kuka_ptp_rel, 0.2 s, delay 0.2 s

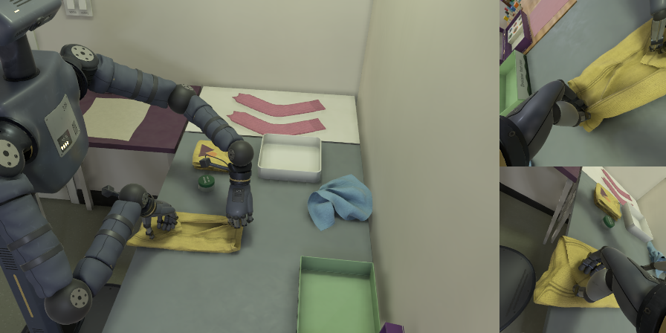R joints 33 27 -77 121 33 -68 12, 305 34 21, -2 -8 -100, 31 95 -8, 32, tips 15 23 124, 21 70 125, 4 70 125, -12 71 122, -27 73 110. L joints 58 27 -74 79 77 -69 -42, 531 86 34, -1 26 -97, -4 97 26, 0, tips 15 -37 126, 20 -53 126, 4 -51 127, -12 -47 122, -28 -49 109. Torso joints 738. Base. Camera 688 -962 1042, -8 79 -60, 99 11 1

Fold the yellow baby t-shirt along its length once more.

R: GRIP(33.5)
L: PTP_REL {A1 -0.11, A2 -0.25, A3 -0.05, A4 -0.38, A5 0.06, A6 0.10, A7 -0.49}
